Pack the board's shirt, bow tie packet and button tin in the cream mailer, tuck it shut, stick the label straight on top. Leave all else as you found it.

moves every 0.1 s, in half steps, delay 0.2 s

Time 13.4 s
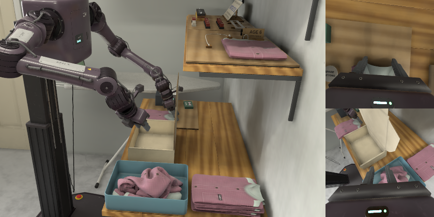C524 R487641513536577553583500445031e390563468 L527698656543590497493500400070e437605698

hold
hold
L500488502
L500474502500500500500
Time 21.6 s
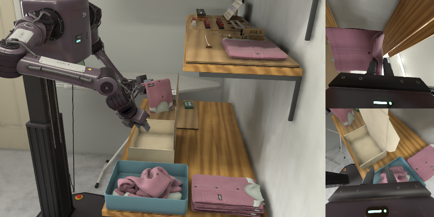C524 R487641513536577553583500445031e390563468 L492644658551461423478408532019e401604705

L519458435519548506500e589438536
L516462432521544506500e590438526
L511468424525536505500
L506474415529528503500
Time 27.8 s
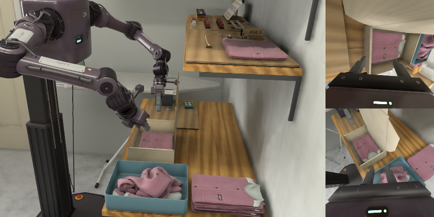C524 R487641513536577553583500445031e390562468 L501667614497588454493453412087e460581700

L550520615513494490500e488480519
L561520612517492488500
L569516611520492486500
L569514609522492483500
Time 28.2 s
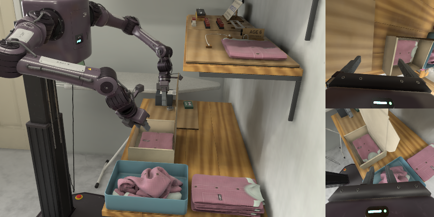C524 R487641514536577553583500445031e390563468 L510671639503592460493460408110e455575708

L569516609522490483500
L569516611522490483500
L569514611522490483500
L569514611522490483500e515498486
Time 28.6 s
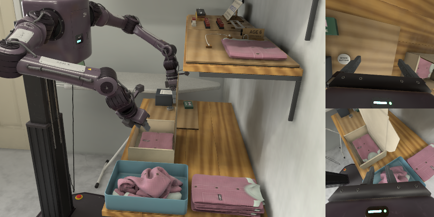C524 R487641513536577553583500445031e390563468 L526675663516596476496476403110e454573709

L567514609522490483500
L562518602520492484500
L549530595516494486500
L533542579511496491500
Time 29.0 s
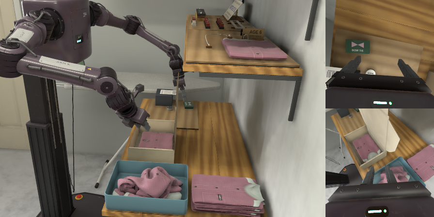C524 R487641514536577553583500445031e390563468 L543679691530595495502494400110e458575705

L517548560507496495500
L507540540
L501528522
L497514510
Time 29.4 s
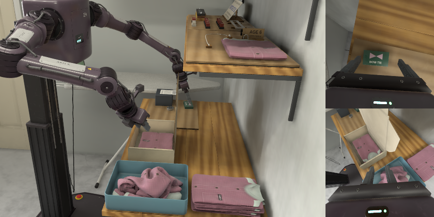C524 R487641514536577553583500445031e390563468 L548688704534594502504500400110e461580700

hold
hold
hold
hold
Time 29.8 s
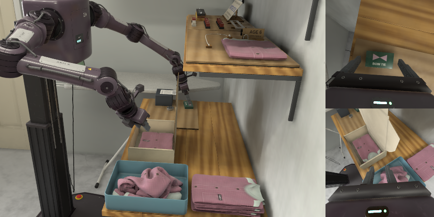C524 R487641514536577553583500445031e390563468 L549691707534594502504500400110e462583696

hold
L496496496
L495496495
hold
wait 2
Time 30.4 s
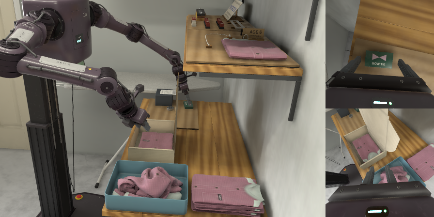C524 R487641514536577553583500445031e390563468 L548691706534594502504500400110e462583697

L496504500
L496514500
L498524500
L498530500
L498526500
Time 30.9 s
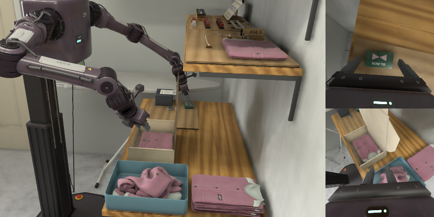C524 R487641514536577553583500445031e390563468 L548692706534594502505500400110e463584696

L496518498
L496506498
hold
hold
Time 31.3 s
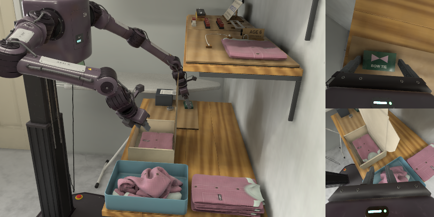C524 R487641513536577553583500445031e390563468 L549699706534594502504500400110e465589688

L496496500500500500496
hold
L496498496
hold
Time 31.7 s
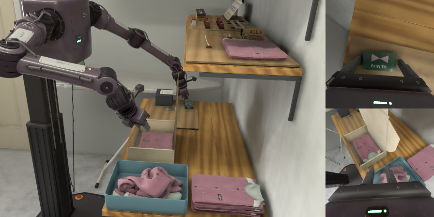C524 R487641514536577553583500445031e390563468 L549699707534594502504500400110e465589687

L496496498500498500496
hold
L496496498500500500496
hold
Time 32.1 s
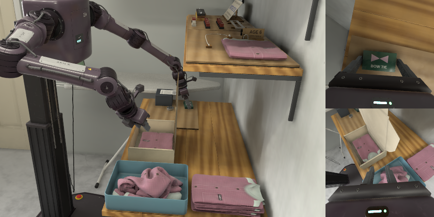C524 R487641514536577553583500445031e390563468 L549699706534594502505500400102e466589687

L494496499500500500496
hold
L496498500500500500496
hold
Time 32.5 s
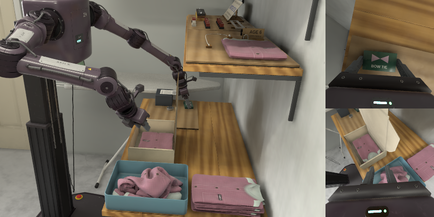C524 R487641514536577553583500445031e390563468 L549699706534594502505500400095e466589687

L496496498500500498496
hold
hold
hold
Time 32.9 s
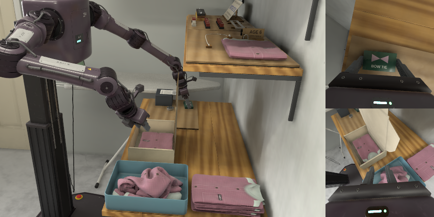C524 R487641513536577553583500445031e390563468 L549699706534594502505500400093e466589687

hold
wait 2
L494496499
hold
hold
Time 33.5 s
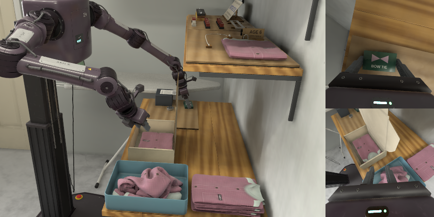C524 R487641514536577553583500445031e390563468 L549699706534594502505500400093e465589687

hold
L496488498
L496476496
L495458489
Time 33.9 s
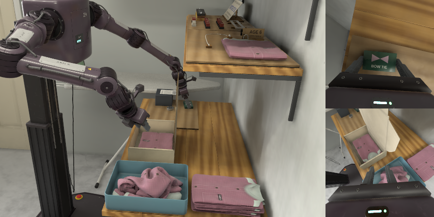C524 R487641514536577553583500445031e390563468 L548699706534594502505500400093e465589688

L491442477
L483432460e482452552
L473432443
L455444425
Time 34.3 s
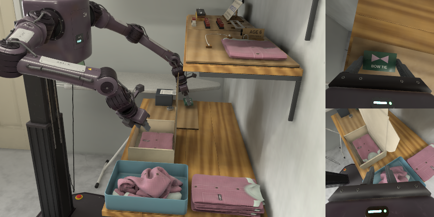C524 R487641514536577553583500445031e390563468 L548691704535594502505500400093e461583698

L439458412
L429468408
L424474404
L422476402
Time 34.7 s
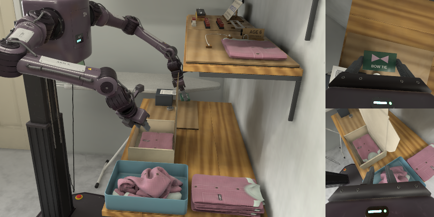C524 R487641514536577553583500445031e390562468 L539679689535594502505501400093e454574709

L422476402e498494504
L424478402498502502500e507500495
L430480399e515512486
L437486395500506500500e525520475
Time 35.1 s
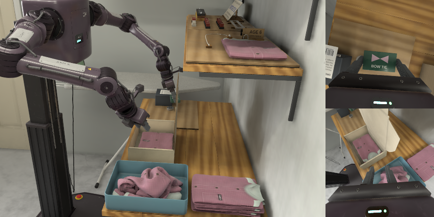C524 R487641514536577553583500445031e390563468 L523673668535594502505500400093e450571713

L449492391500510500500
L460498384500514500500
L470504381500514500500
L478506378500512500500
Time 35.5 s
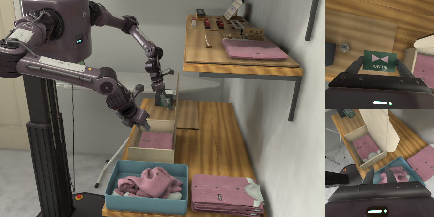C524 R487641513536577553583500445031e390563468 L508670641534594500500500400093e457578705

L482508377500508500500e551544405
L486510379e548538396
L491512384e538536393
L490526398e523534403
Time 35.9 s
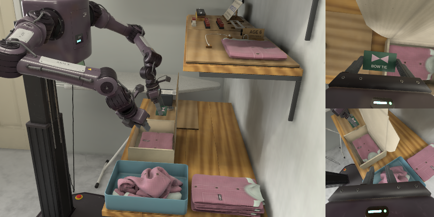C524 R487641513536577553583500445031e390563468 L504671617534594498492500400093e465585691

L493544420e511530420
L494562448e499528444
L497572472e493524460
L497568488e493518475
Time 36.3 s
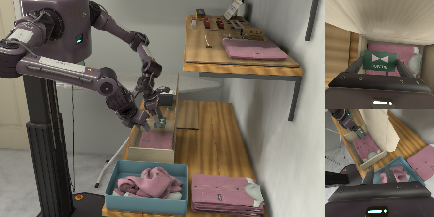C524 R487641513536577553583500445031e390562468 L503678594534594498492501400093e471593670

L498552496
L498534500
L498518502498500500515
L498506504
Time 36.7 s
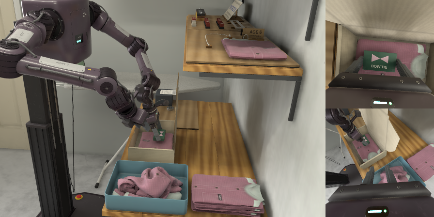C524 R487641513536577553583500445031e390562468 L503692589534594498492500400093e469597663

L498500504500500500500
hold
hold
hold
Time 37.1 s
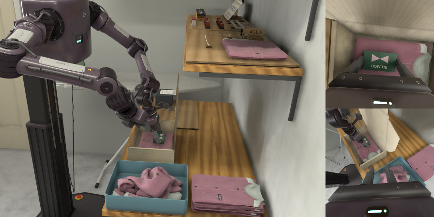C524 R487641513536577553583500445031e390562468 L502695589534594497492500400093e469598663

hold
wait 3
L501500506
hold
L500500504
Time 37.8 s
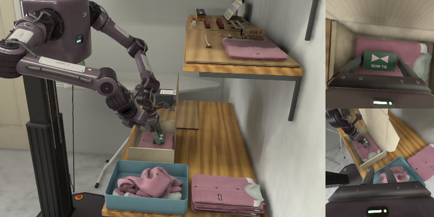C524 R487641513536577553583500445031e390563468 L502695590534594497492500400108e469598663

hold
hold
L498482502
L498460502500500500495
L501434506e510482513
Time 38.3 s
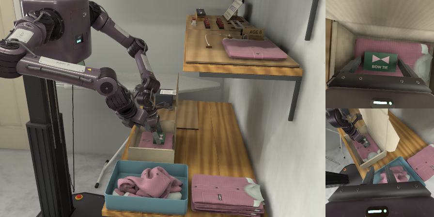C524 R487641513536577553583500445031e390563468 L503695590534594497492500400108e469598663

L500416514500500500482e512476521
L500422538e509474539
L502438568500500500470
L506458600
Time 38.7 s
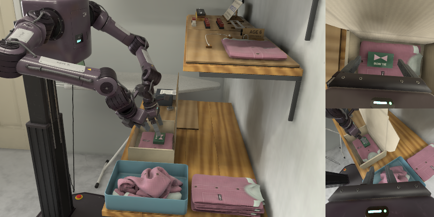C524 R487641513536577553583500445031e390562468 L503682591534594497492500400108e470594667

L508474622500500500490
L507486632500502502500
L509490632503506506500e459450597
L513500627505516511500e465446577
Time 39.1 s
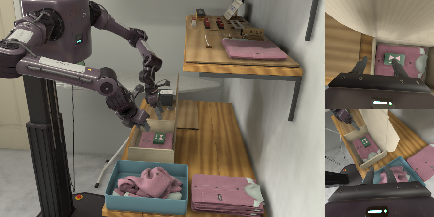C524 R487641513536577554583500445031e390562468 L504672611534594497492500400072e467588686

L519508625508528519500
L525518628513538527500
L527522626516544532500
L529524626516546534500
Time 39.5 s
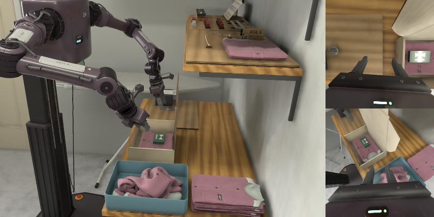C524 R487641513536577553583500445031e390563468 L507672639526597497479502402072e458577705

L527524626516548534500
L524528620516544530500
L521534610513536525500e541508453
L515544593510526517500
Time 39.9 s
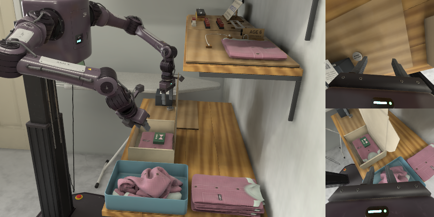C524 R487641513536577553583500445031e390563468 L514677667500600504446503416072e460574704

L511550573505514507500
L504544550502506502500
L499530530502502500500
L499514512
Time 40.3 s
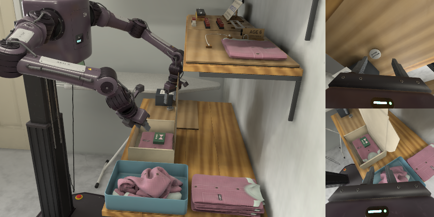C524 R487641513536577553583500445031e390563468 L518687688488599511430499428072e466577695

hold
hold
L496498500
L496500500
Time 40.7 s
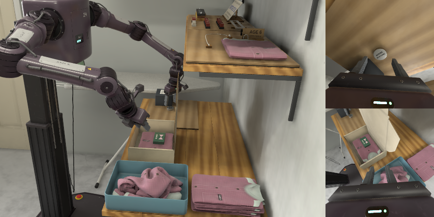C524 R487641514536577553583500445031e390562468 L518691692488599512430500429072e467580693

L498506500
L498514498
L498524500
L498532500
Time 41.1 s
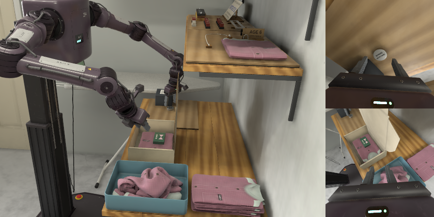C524 R487641514536577553583500445031e390563468 L518692692488599512430500429072e467580693

L498526498
L496518498
L498508500
hold
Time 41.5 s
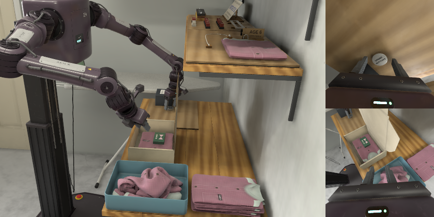C524 R487641513536577553583500445031e390563468 L518698692488599512430500429072e468584688

hold
L496496500502500500492
hold
hold
hold
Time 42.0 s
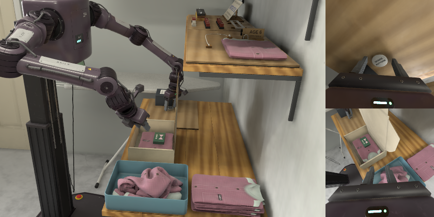C524 R487641513536577553583500445031e390563468 L518699692488598512430500429072e468585687

L498498500500500500492
hold
L496498500500500500492
L496498500
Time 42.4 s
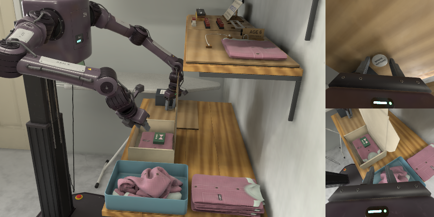C524 R487641513536577553583500445031e390563468 L518699692488598513430500429056e468585687

L496498500500500500492
hold
L498498500500500500492
hold
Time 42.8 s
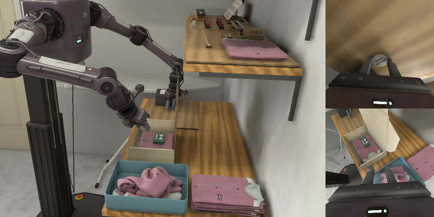C524 R487641513536577553583500445031e390563468 L518699692487598513430500429044e468585687

hold
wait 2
L496498498
L496498496
hold
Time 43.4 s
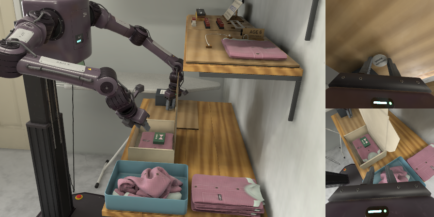C524 R487641513536577553583500445031e390563468 L518699692487598513430500429044e468585686

hold
hold
L496490500
L496478498
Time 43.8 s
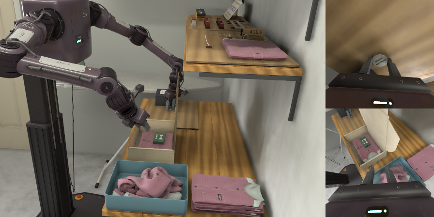C524 R487641513536577553583500445031e390563468 L518699691487598513430500429044e468585687

L497460490
L493444479
L489432459498500500500
L485428439
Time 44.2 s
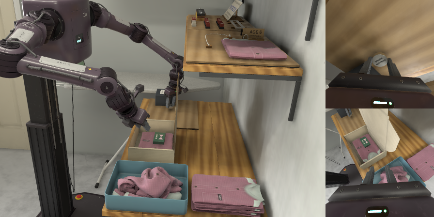C524 R487641514536577553583500445031e390563468 L518691689488598513430501429044e467580693

L477436420e503474510
L469446405e510482497
L464454395e515488486
L461460392500496500500e525482475
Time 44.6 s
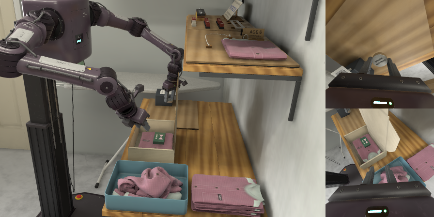C524 R487641514536577553583500445031e390563468 L514679675488599512430500429044e466575697

L456470396500484500500e533474468
L448478403500470500500e530476466
L441490410498454500500e523490469
L437498413498442500500e519500470
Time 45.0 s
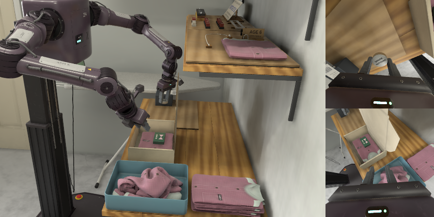C524 R487641513536577553583500445031e390563468 L506671652487598512436501424044e470570694

L440504414498440500500e517506470
L443504412500442500500e514516466
L453506407500456502500e517526452
L464508397498470500500e521528435
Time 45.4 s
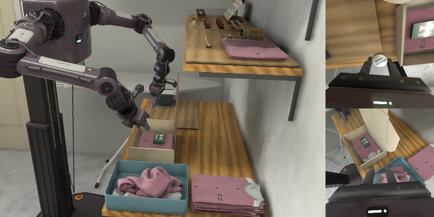C524 R487641513536577553583500445031e390563468 L493671632484599505472501404044e474569688

L477512390498484500500e524528415
L485514385500494500500e523526401
L488528401e513528402
L491544423
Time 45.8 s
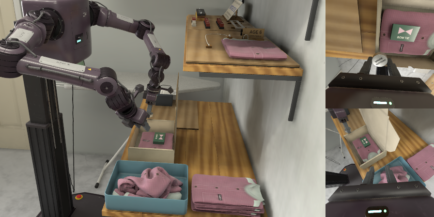C524 R487641513536577553583500445031e390563468 L486674605482598502492501400044e479576669

L494562450
L495574474
L497566490
L500552496
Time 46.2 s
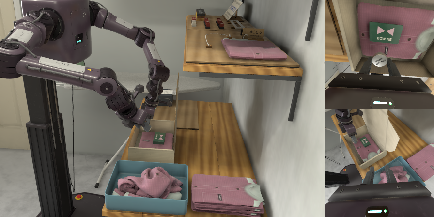C524 R487641513536577553583500445031e390562468 L485687592482598502492501400044e478584653

L500532500
L498518500500500498515
L498506502
hold
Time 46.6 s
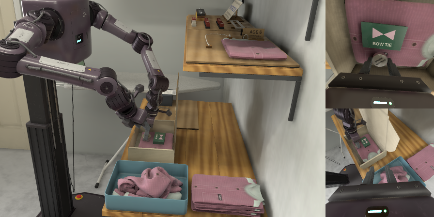C524 R487641513536577553583500445031e390562468 L485695591482598502492501400044e476588650

hold
hold
hold
hold
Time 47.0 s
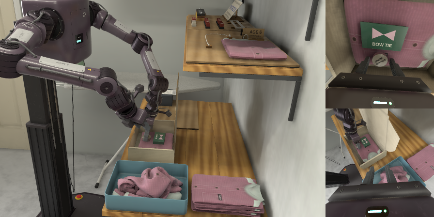C524 R487641513536577553583500445031e390562468 L485696591483599502492501400059e476588650

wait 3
L500500504
hold
L498498504
hold
hold
